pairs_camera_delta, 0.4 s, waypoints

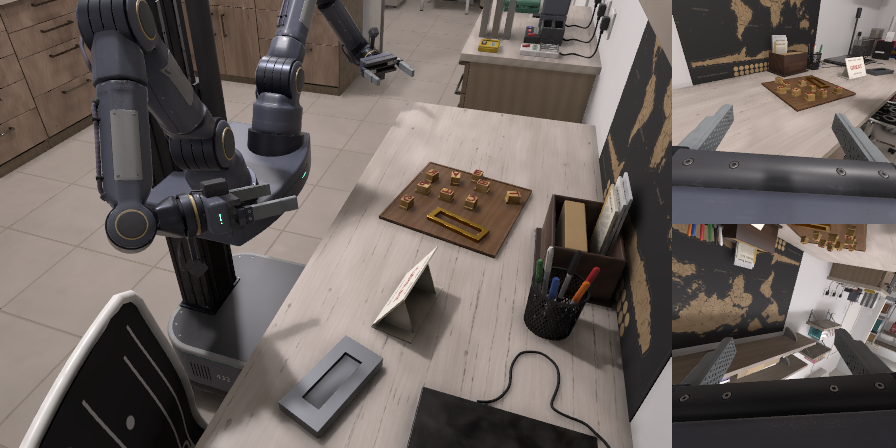R -98 -45 809, 88 -23 41, -46 -23 86, 110. L 177 -448 1510, 44 59 -67, -90 31 -32, 110. Base. Camera 1450, -1 -80 -60

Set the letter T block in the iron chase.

R: position x=+0 y=+1 z=+0 rotation rx=+0.0 ry=+0.1 rz=-0.1 | L: position x=+0 y=+9 z=+7 | base forward=+0 left=+0 turn_left=+0.0
